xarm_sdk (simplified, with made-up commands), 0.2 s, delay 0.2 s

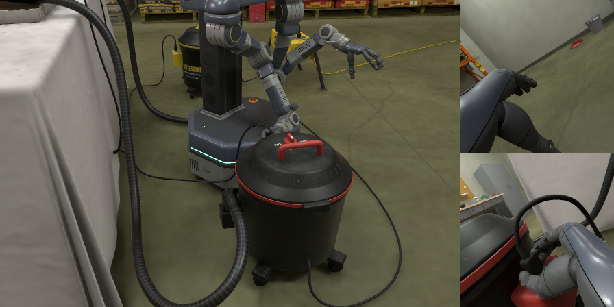R 317 -221 303, 68 -69 -23, -64 -72 27, 26, tips 24 27 124, 22 70 126, 7 66 125, -10 43 56, -22 42 51. L 436 233 498, 54 -13 -83, -82 14 -56, 96, tips 15 12 123, 21 -106 124, 4 -106 125, -13 -107 122, -28 -104 102. Camera 964 -1218 1015, -55 65 -52, 77 64 -1
right.set_servo_cartesian([316.6, -220.9, 303.5, 131.2, -69.2, 5.2])
right.set_gripper_position(229)
right.move_thumb(24.4, 26.8, 124.0)
right.move_index(22.1, 69.6, 126.2)
right.move_middle(6.8, 65.7, 124.6)
right.move_ring(-10.2, 43.4, 55.6)
right.move_little(-21.9, 42.0, 50.5)
left.set_servo_cartesian([436.2, 233.1, 498.5, -146.2, -1.9, -100.7])
left.set_gripper_position(850)
left.move_thumb(15.0, 12.0, 123.1)
left.move_index(21.1, -105.7, 124.2)
left.move_middle(4.0, -106.2, 125.3)
left.move_ring(-12.6, -106.9, 121.5)
left.move_little(-28.2, -104.4, 102.2)

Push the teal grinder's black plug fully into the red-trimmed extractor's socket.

right.set_servo_cartesian([316.3, -220.9, 302.6, 131.3, -69.1, 5.2])
right.set_gripper_position(397)
right.move_thumb(17.1, 16.7, 124.1)
right.move_index(23.1, 76.4, 125.1)
right.move_middle(6.6, 75.8, 124.6)
right.move_ring(-10.0, 40.8, 60.4)
right.move_little(-21.9, 39.7, 54.7)
left.set_servo_cartesian([436.1, 233.1, 498.3, -146.2, -1.9, -100.7])
